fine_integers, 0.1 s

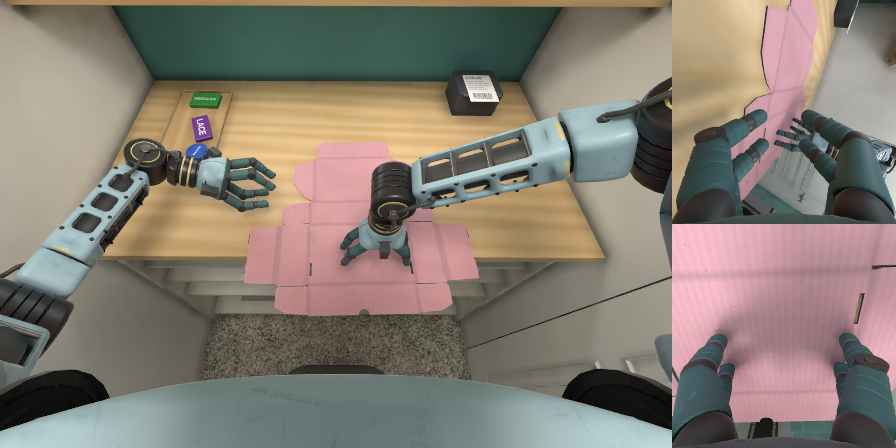R 382 -84 15, 1 0 -100, 0 -100 0, 112, tips 19 -67 131, 19 66 131, -19 66 131, -19 -66 131. L 505 153 78, 5 -90 -43, 21 -41 89, 35, tips 19 25 131, 19 -25 131, -19 -25 131, -19 25 131. Base. Head 0 60. Camera 120 2 587, 50 0 -86, 0 -100 0
38173,-8357,1465,-31415,18,-91,11170,1876,-6702,13067,1857,6559,13119,-1857,6581,13113,-1857,-6604,13098,50466,15285,7804,20028,2485,-871,3457,1855,2550,13105,1857,-2527,13115,-1857,-2527,13115,-1857,2531,13113,0,0,0,-14,10400

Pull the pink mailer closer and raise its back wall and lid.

37963,-8594,935,-31422,64,15,11170,1858,-6583,13116,1857,6658,13120,-1857,5931,13347,-1857,-5631,13383,50538,15305,7761,20036,2493,-872,3491,1855,2572,13110,1857,-2565,13122,-1857,-2565,13122,-1857,2569,13120,2,-4,0,-12,10395
